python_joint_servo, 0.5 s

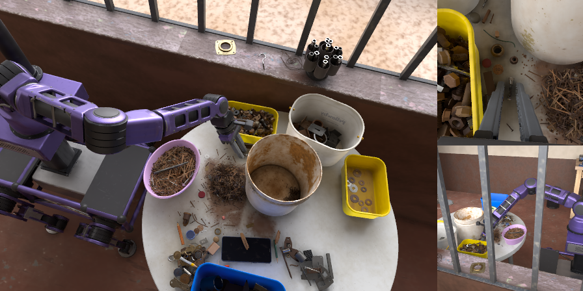R joints 19 76 59 87 77 -54 84, 660 157 15, 45 -5 -89, -11 -99 0, 19. Torso joints 62. Camera 702 -394 1042, -11 47 -88, 96 28 3
arm.servo_j([0.326, 1.329, 1.034, 1.521, 1.337, -0.940, 1.459])
arm.gripper.move(0.019)
torso.move(0.062)

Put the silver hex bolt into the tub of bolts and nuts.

arm.servo_j([0.325, 1.331, 1.033, 1.519, 1.336, -0.939, 1.460])
arm.gripper.move(0.003)
